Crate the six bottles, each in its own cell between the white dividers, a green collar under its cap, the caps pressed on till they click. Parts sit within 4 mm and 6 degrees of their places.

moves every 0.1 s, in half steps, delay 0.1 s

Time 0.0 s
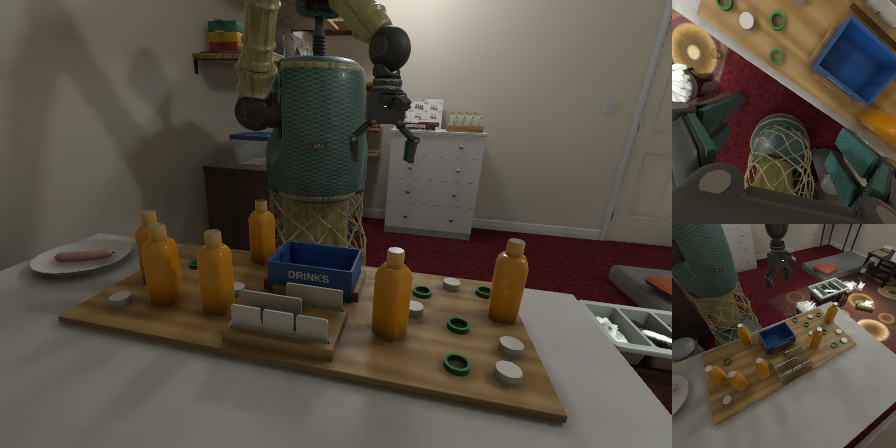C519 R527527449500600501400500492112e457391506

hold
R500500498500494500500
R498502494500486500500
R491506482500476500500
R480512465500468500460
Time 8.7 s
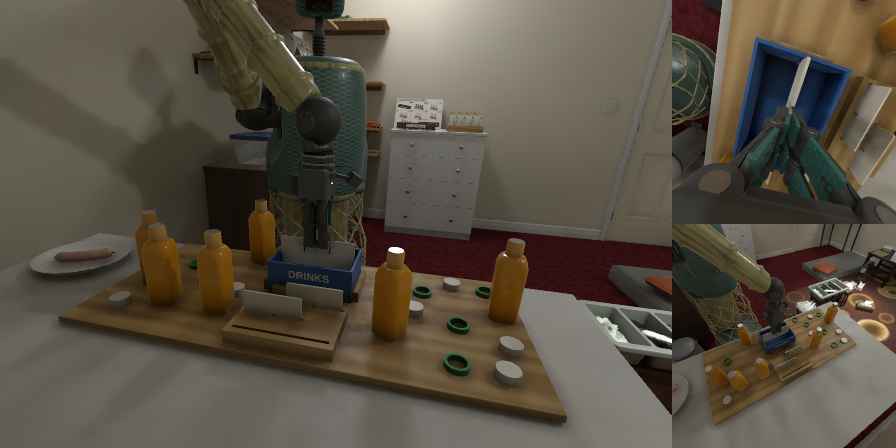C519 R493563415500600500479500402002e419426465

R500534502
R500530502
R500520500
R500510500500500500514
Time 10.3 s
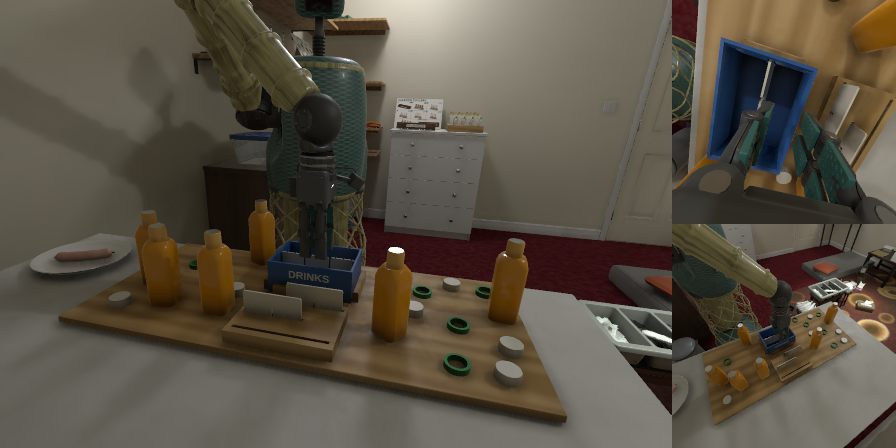C519 R493561400500600500479500402036e418432461

R504508410
R503512432
R502514458
R501508480
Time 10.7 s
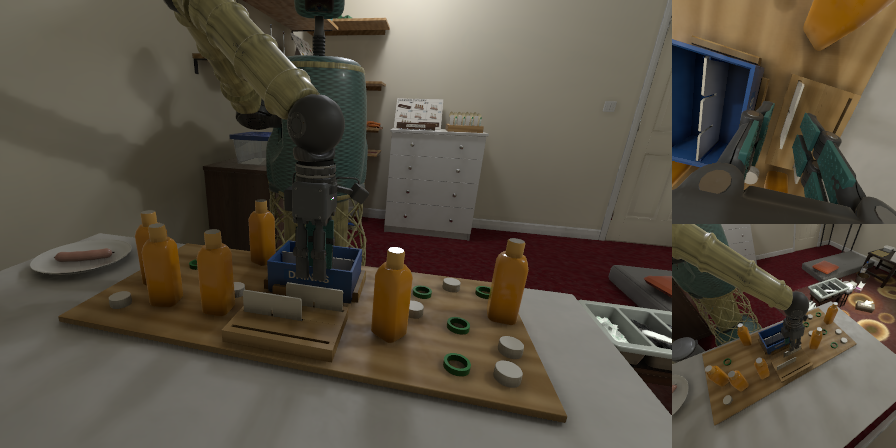C519 R494563385500600501479501402036e421440456

hold
hold
hold
R498512502
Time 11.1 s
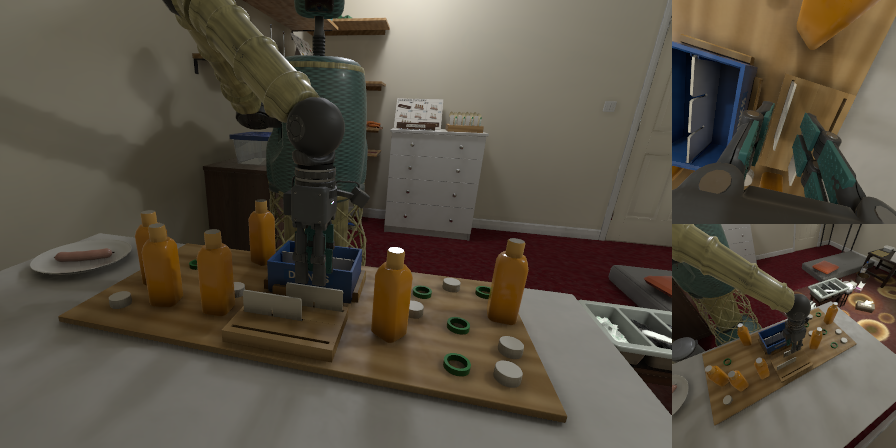C519 R494564384500600500479500402036e422442455

R496524502
R498534502
R500534500
R502528500e498518492
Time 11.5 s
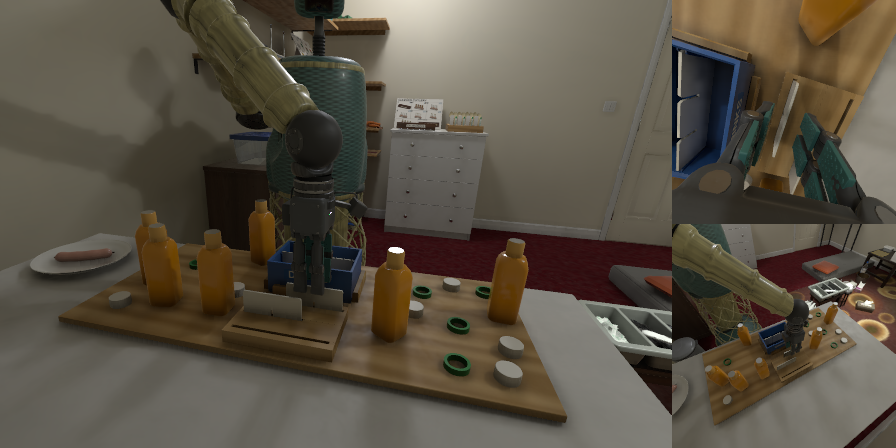C519 R493570384500600500479500402036e423444454

R502520500
hold
hold
R500498502498500500464
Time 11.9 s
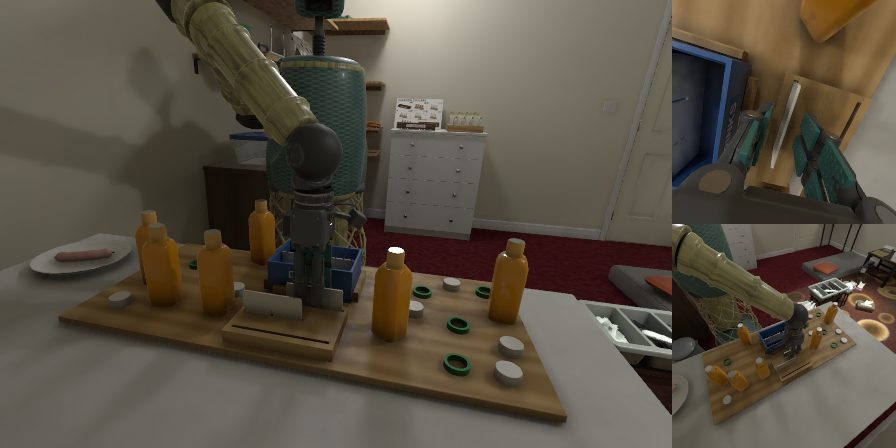C519 R493573384500600500479500402036e423447453

hold
hold
hold
hold
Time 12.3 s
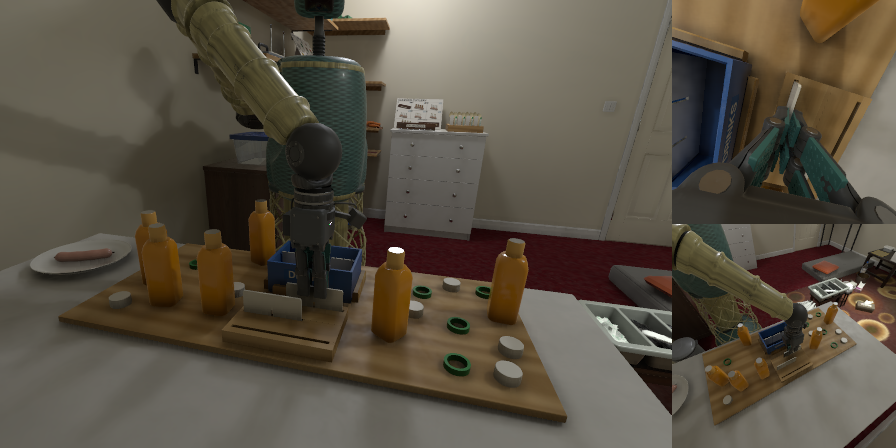C519 R493573384500600499479499402002e422446453

hold
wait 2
R500476500
R500452500500504500500
R502442502500516500500
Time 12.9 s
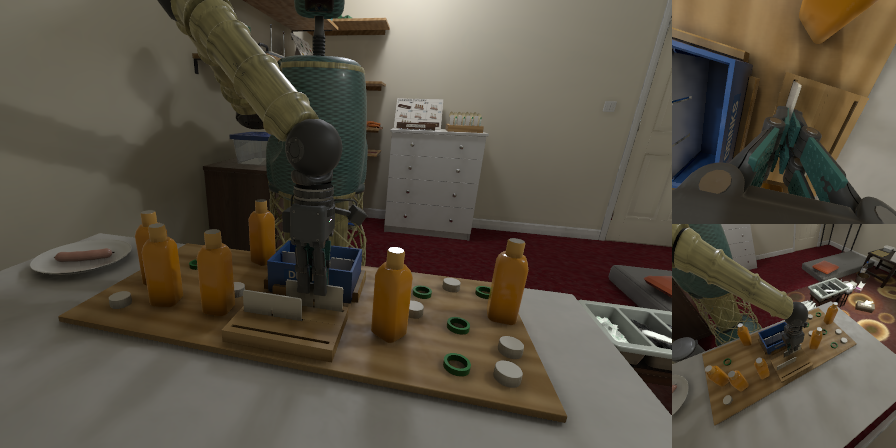C519 R493570384500600499478499402002e422445453

R502450506502528500500
R502458508502534500500
R501464512500538500500
R503466518500538500500e507466520
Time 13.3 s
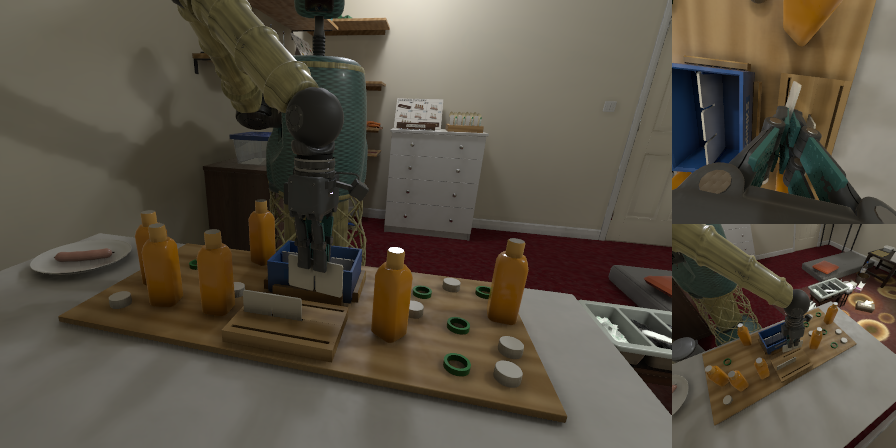C519 R493559385500600500458500409002e423437457

R505470520500538500500
R505476522502538500500
R507480526502536500500
R507484528500536500500
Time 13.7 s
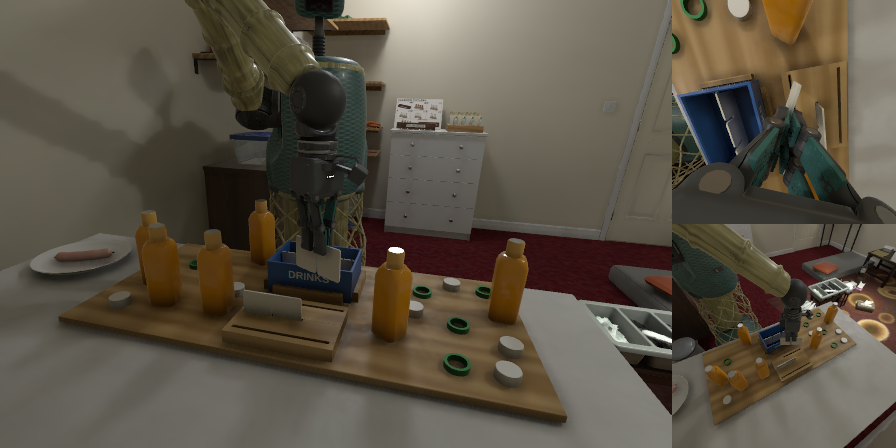C519 R494554390500600500434500425002e425429462

R507486530500538500500
R507490532500538500500
R509492532502538500500
R507494532502538500500
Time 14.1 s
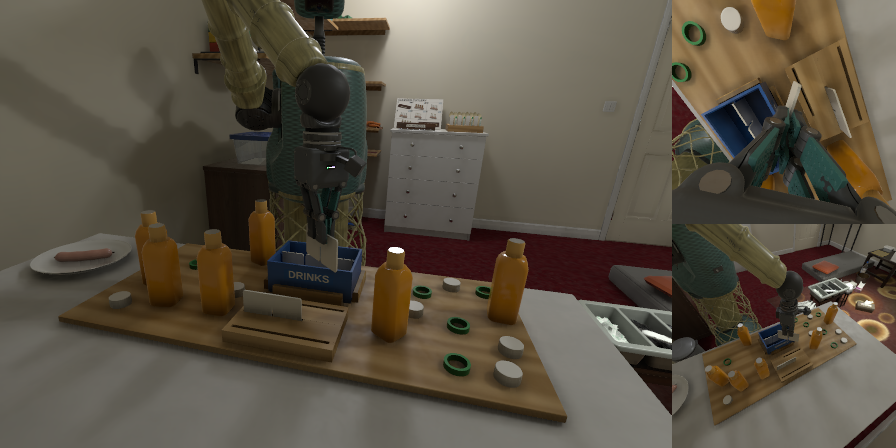C519 R496551397500600499416500446002e430422467

R507498532500536500500e519474521
R508500534500536500500
R507502532500538500500
R507502530502538500500
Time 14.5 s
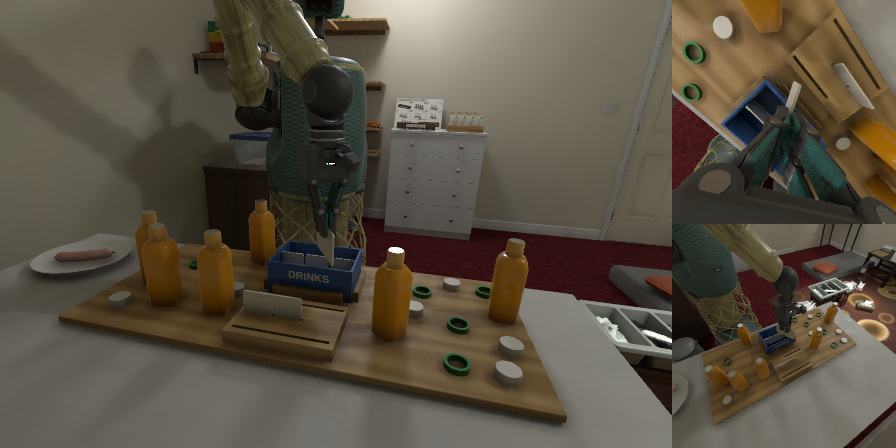C519 R497551404500600500404500471002e436416472

R507502528500538500500
R505506526500538500500
R505506524500536500500
R505506520502534500500
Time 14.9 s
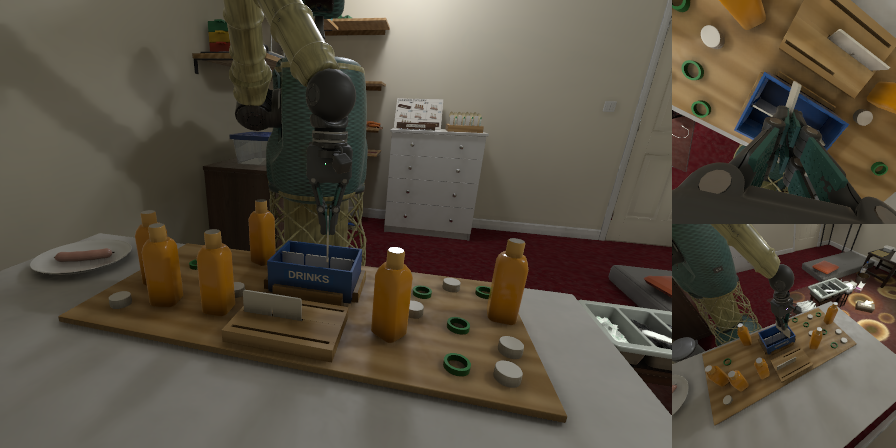C519 R499552409500600500400500500002e443412477

R503508518500532500500
R503508514500524500500
R503508512500514500500
hold
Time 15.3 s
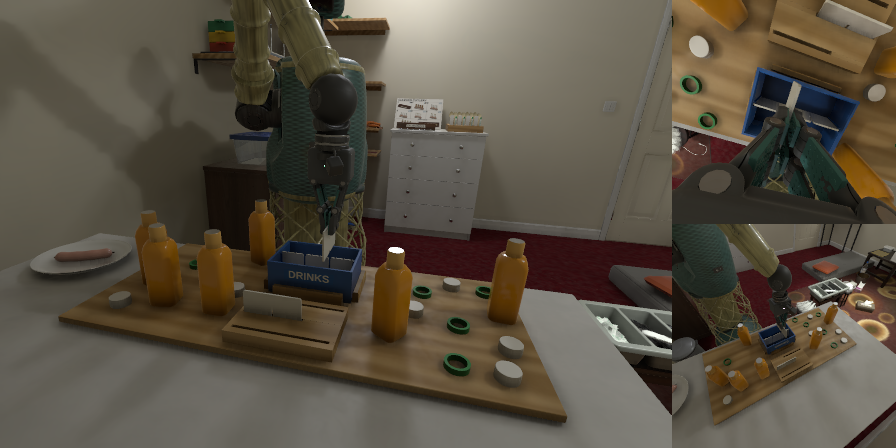C519 R499553413500600500402500520002e449409480

hold
hold
hold
R502506502
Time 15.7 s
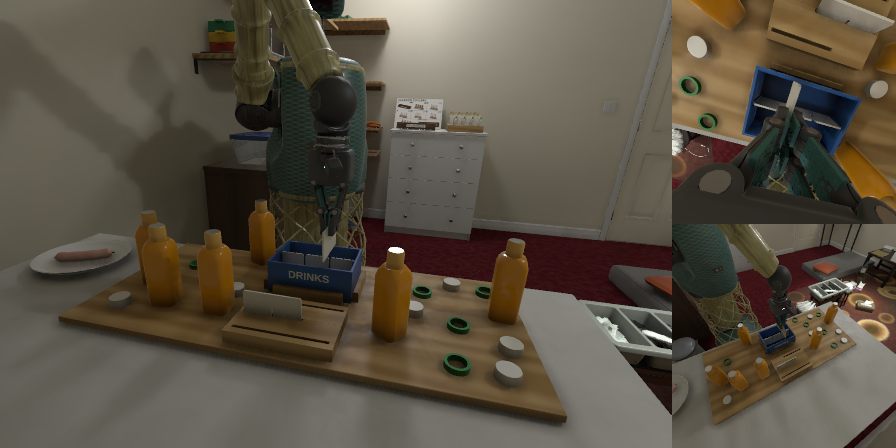C519 R499554413500600500402500521002e450409480

R502512502
R500518502
R500520500
R500524500e501514488
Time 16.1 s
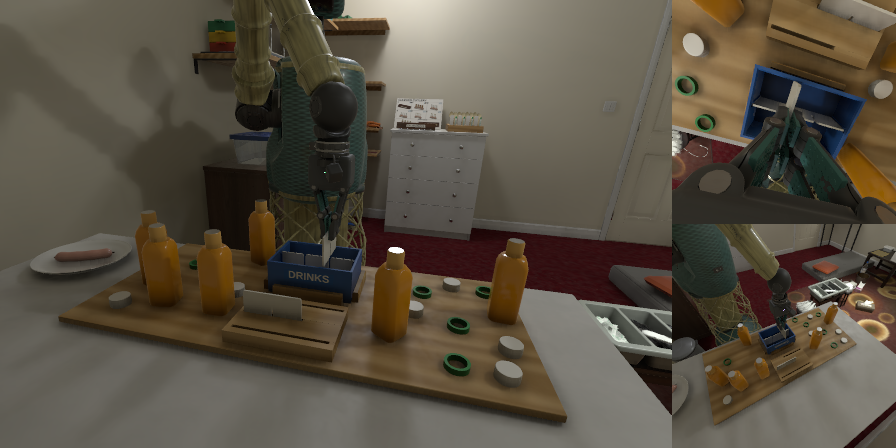C519 R499557414500600500402500521002e451410479

R502526500
R502528502
R500528500
R500532500
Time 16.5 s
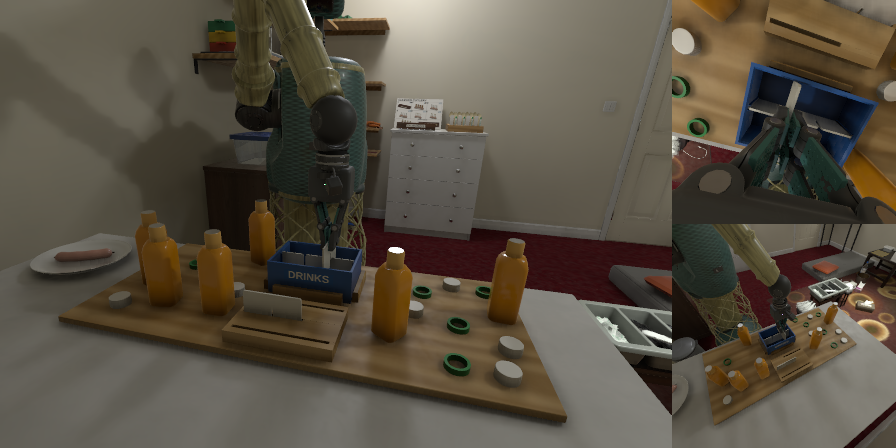C519 R500563414500600500402500521002e452414477

R500534500
R500534502
R500530502
R500520500
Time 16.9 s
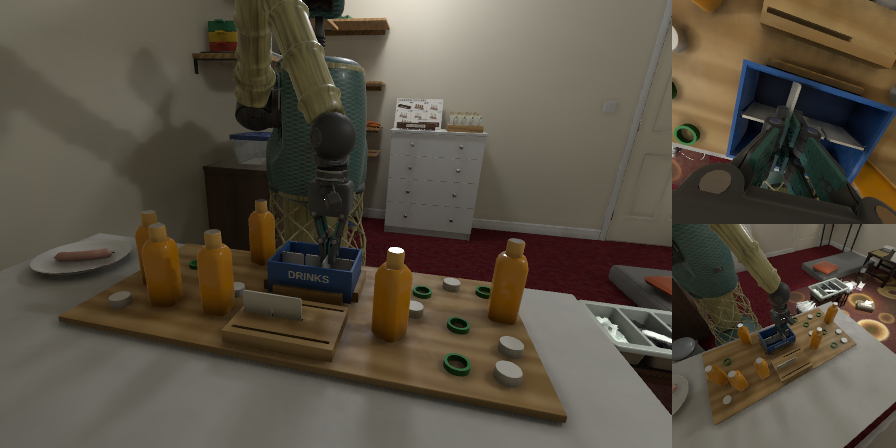C519 R500570414500600500402500521002e454418474

R500510500500500500514
hold
R500502502
hold
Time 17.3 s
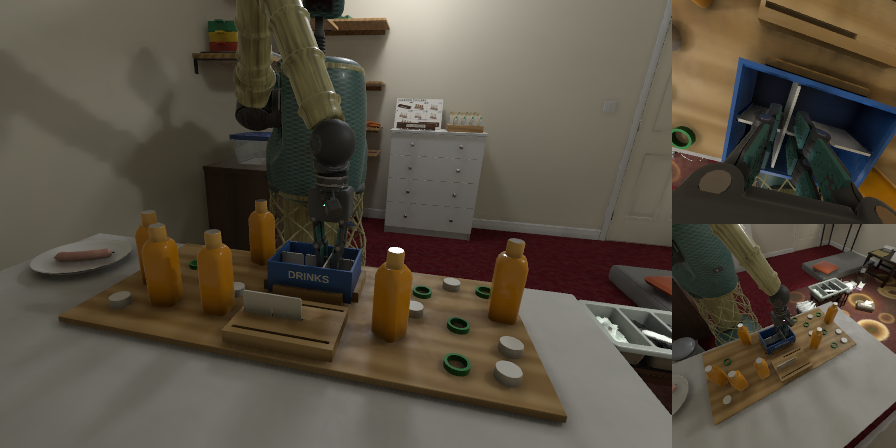C519 R500572414500600500402500521020e455419473

hold
hold
hold
hold
R500478500
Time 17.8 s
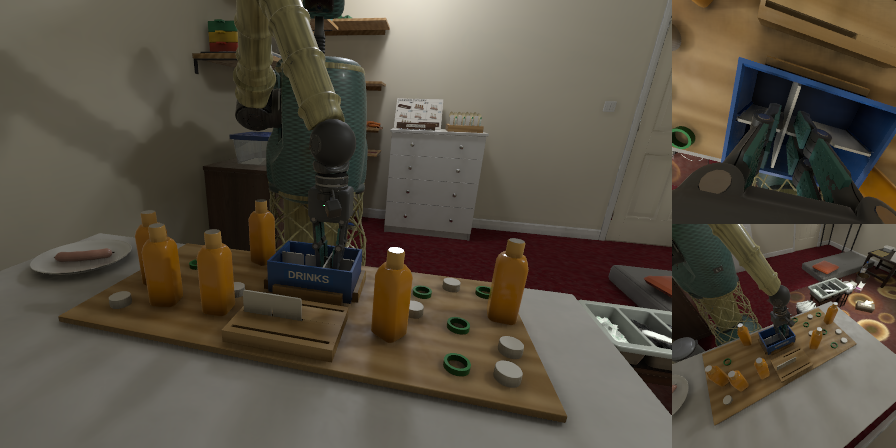C519 R500572414500600500402500521020e455419473

R500458500
R500460500498492500500
R500478498500484500500
R498490494500480500500
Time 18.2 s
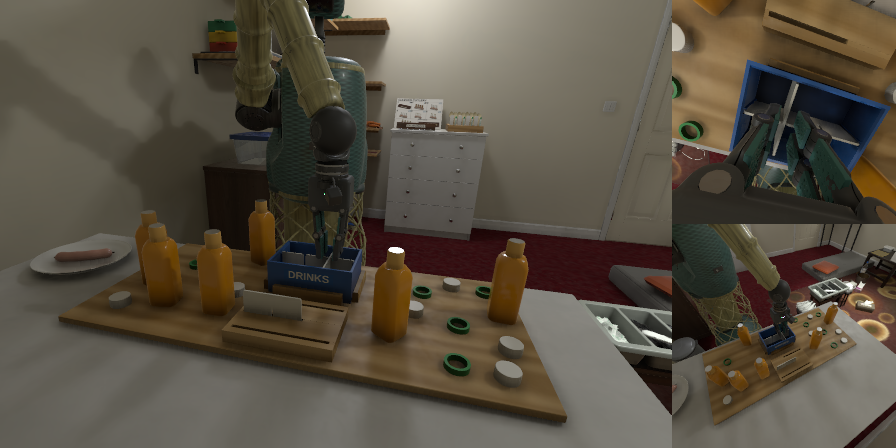C519 R500566414500600499402500519020e453416475

R496494492500478500500e470504489
R494490492500474500500e467506486
R491490488500472500516
R489492481500468500500
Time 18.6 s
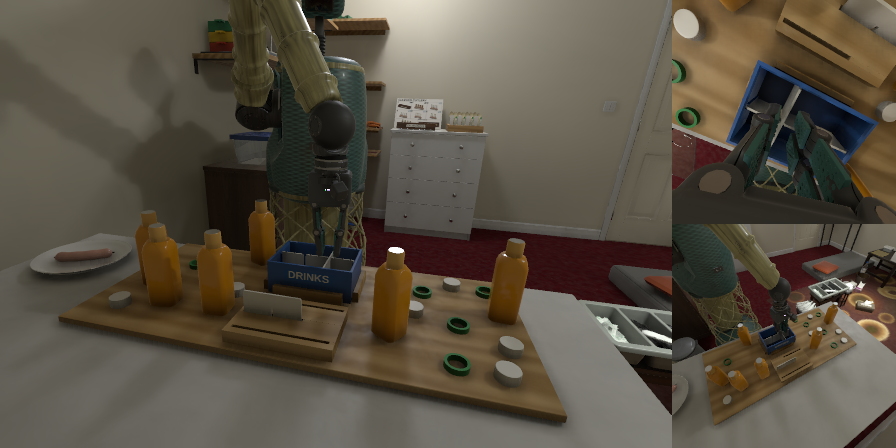C519 R499564412500600500400500502020e448416474

R487490475500464500500
R483490471500462500500
R477494467500462500500
R478496465500462500500
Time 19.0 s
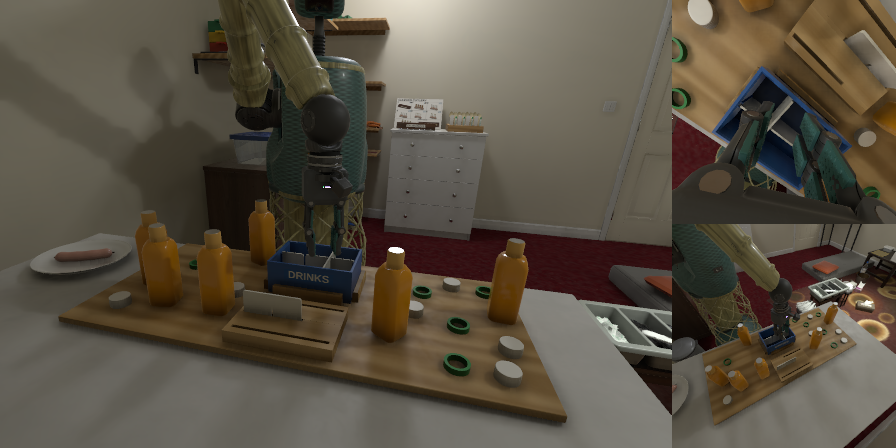C519 R496562407500600500403500477036e440418470

R478496461500462500500
R476498461500462500500
R476498459498462500500
R474500459498464500500e455530480
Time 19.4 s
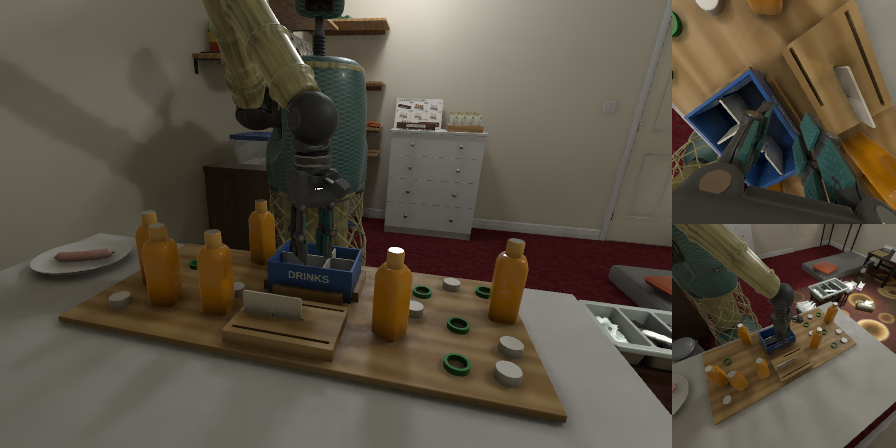C519 R491561399500600500414500450036e430424466

R474500457500464500500e457534478
R474500457500462500500e461534480
R476502459500462502500e465532482
R478502463498462502500
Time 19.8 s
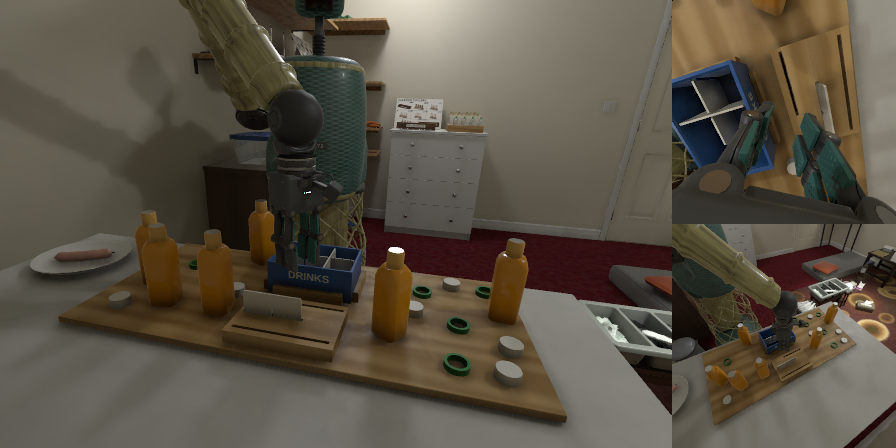C519 R485561390501600500431501428036e421431461

R478502463498462500500
R479506467500462500500
R481506469500464500500
R485506475498466500500
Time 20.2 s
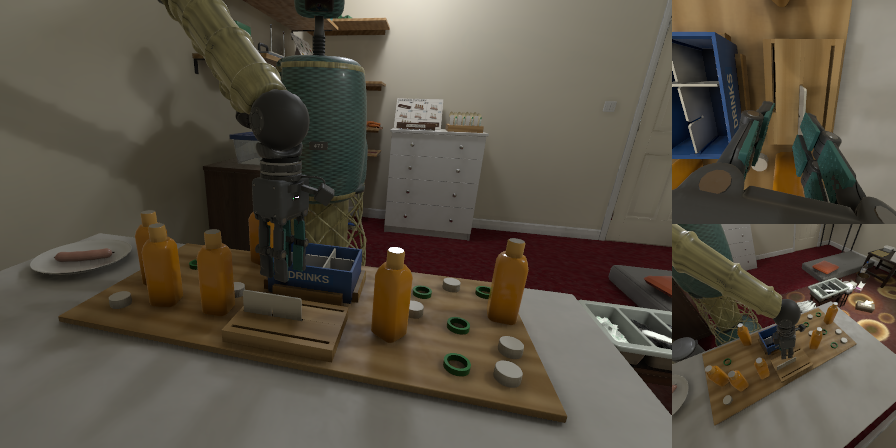C519 R480562382500600500455500411036e414438458

R489504481498468500500
R491504484500476500500
R491508486500486500500
hold
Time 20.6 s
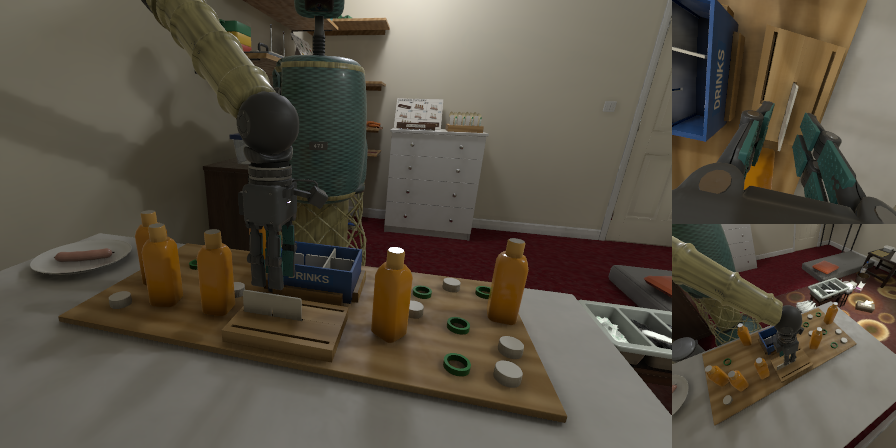C519 R477563377500600500476500403036e411443456

hold
hold
hold
R498512500
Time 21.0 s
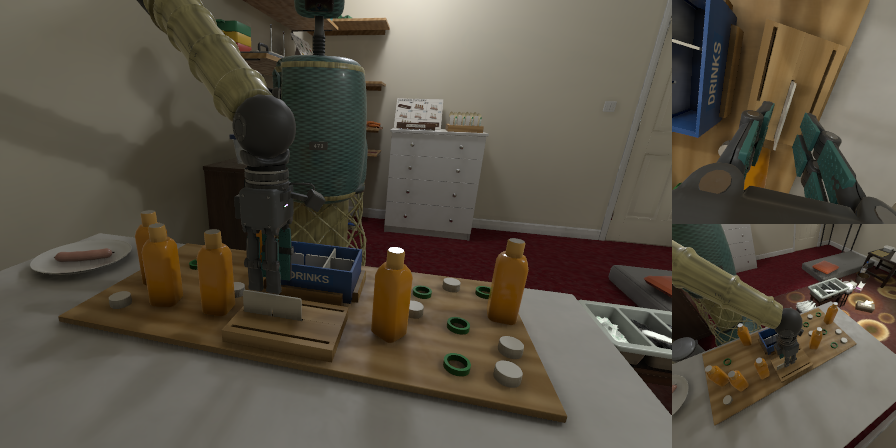C519 R477564377500600500478500402036e410444455

R498524502
R498534502e498520492
R500536500e500524490
R500530500e502518492
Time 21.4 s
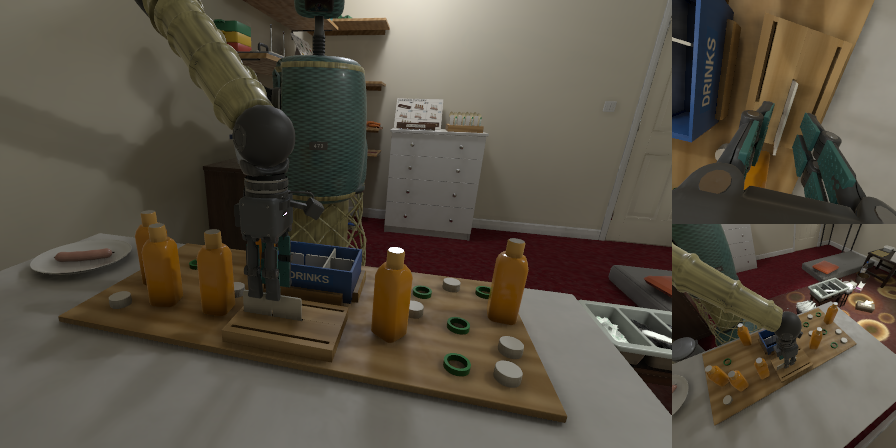C519 R476568377500600500478500402036e410446454

R500518500e502510494
hold
hold
R500500502500500500464
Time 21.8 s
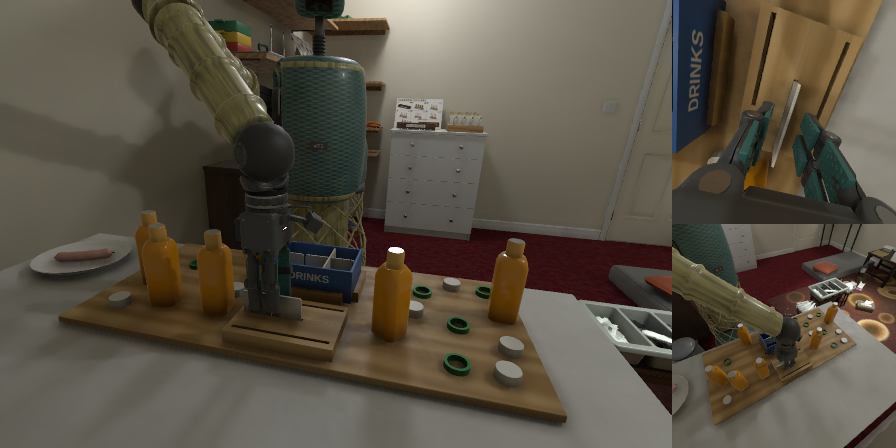C519 R476573377500600500478500402036e411449453

hold
R502500500
hold
hold
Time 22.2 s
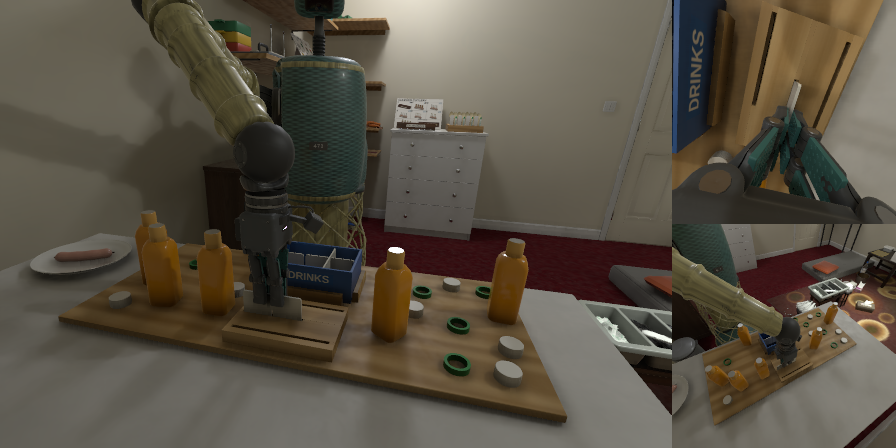C519 R476573377500600500478500402002e411449453

hold
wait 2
R500476500
R500452502500502500500
R500440504500514500500
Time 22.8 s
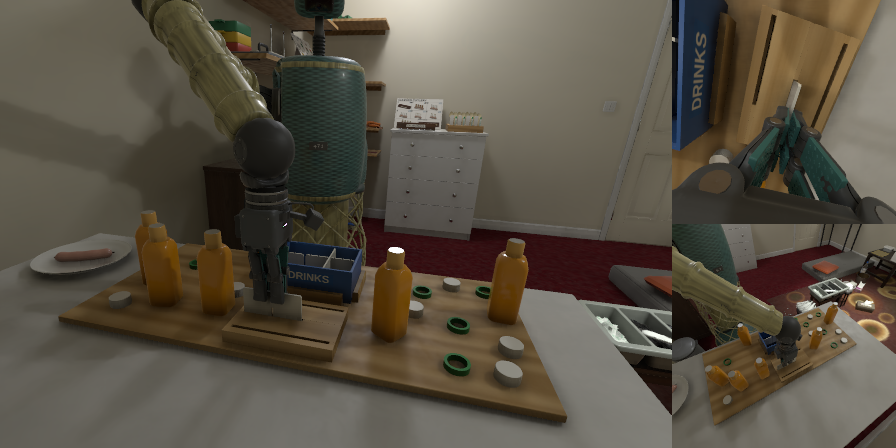C519 R476570377500600500478500402002e411448453

R502446506500528500500
R504456510500536500500
R505462516500538500500e509464518
R507466524500538500500e509464518
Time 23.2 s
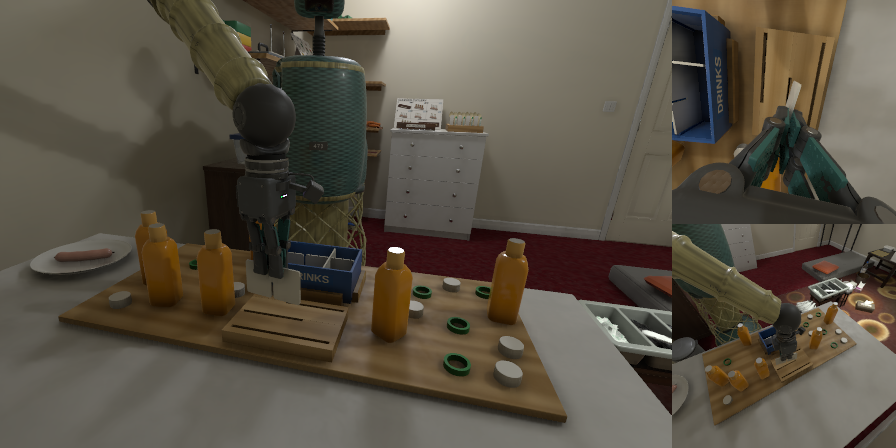C519 R476559378501600499458500409002e411439457

R507472528502538500500
R509476530502536500500
R510480535502536500500
R510482541500538500500
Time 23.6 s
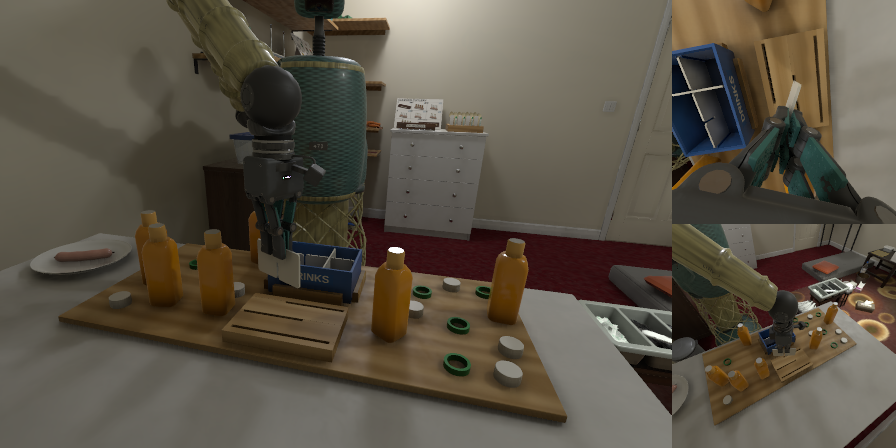C519 R478553384500600500435500424002e414431462

R510484541500538500500
R510490543502538500500
R512494543502538500500e521468523
R512496545500538500500
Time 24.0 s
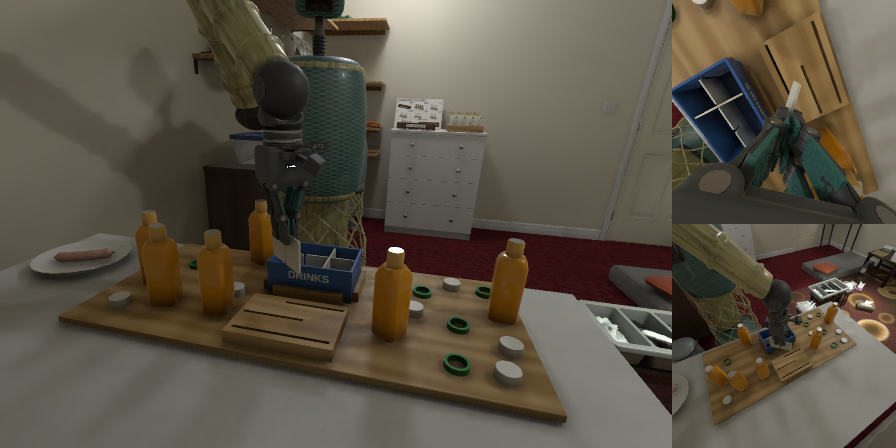C519 R480551393500600500416500446002e419422467

R512496547500536500500
R512498545500536500500
R512502543502538500500
R512504541502538500500
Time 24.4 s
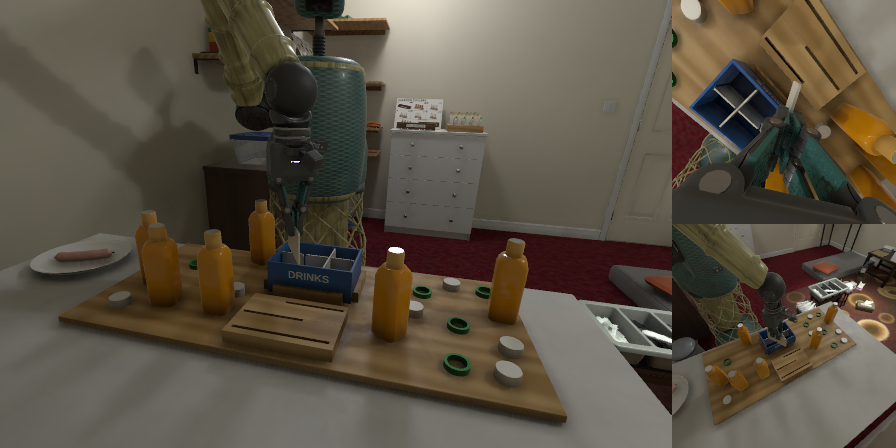C519 R483550404500600499403500475002e427413475

R508504540502538500500
R508504536500538500500
R509508532500536500500e531482517
R509508526500534500500e527488515
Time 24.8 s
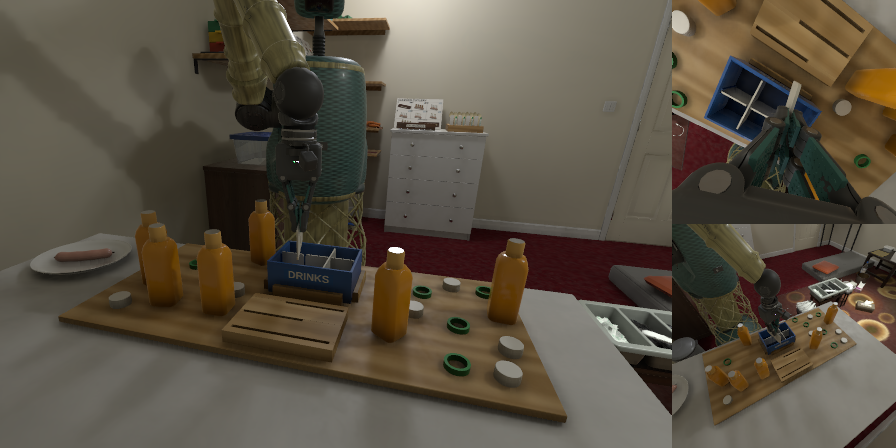C519 R485551411500600500400500500002e433409478

R507508522500532500500e527490513
R505508518502522500500e522492509
R503508514500512500500
R502506508500506500500
